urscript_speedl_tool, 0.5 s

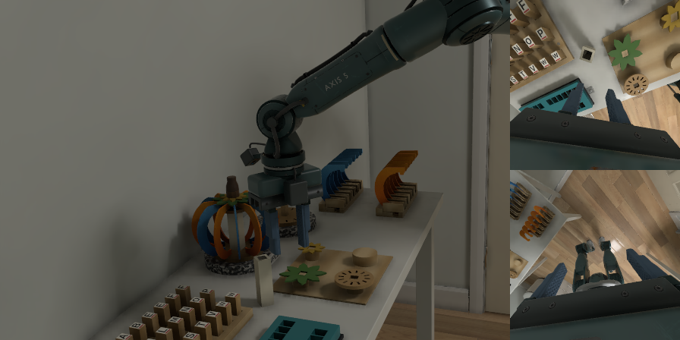R 605 111 1488, 0 100 0, 85 0 53, 110. L 25 392 938, 0 100 -1, 90 0 44, 42. Base. Camera 518, -2 27 96, 100 8 0

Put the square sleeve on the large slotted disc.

speedl(in_tool([0.000, 0.000, 0.000, 0.00, 0.00, 0.00]), a=5) # right
rq_move(0) # right
speedl(in_tool([0.000, 0.000, 0.000, 0.00, 0.00, 0.00]), a=5) # left
rq_move(158) # left
set_base([-0.014, 0.084, -0.170])
